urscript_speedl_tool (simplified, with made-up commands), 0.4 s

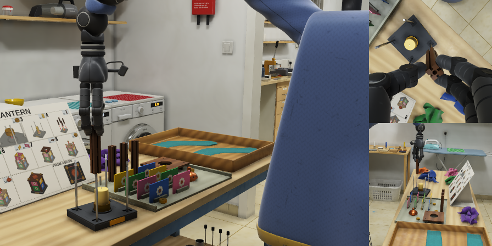R -223 232 1143, 1 100 -3, 2 -3 -100, 11, tips 0 -17 176, 15 17 178, -15 16 178. Camera 506, 0 19 98, 100 -2 0

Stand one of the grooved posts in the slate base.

speedl(in_tool([0.000, -0.003, 0.125, 0.00, 0.00, 0.00]), a=5)
rq_move(255)
set_thumb([0.000, 0.000, 0.000])
set_index([0.000, -0.004, -0.002])
set_middle([0.000, 0.002, 0.003])
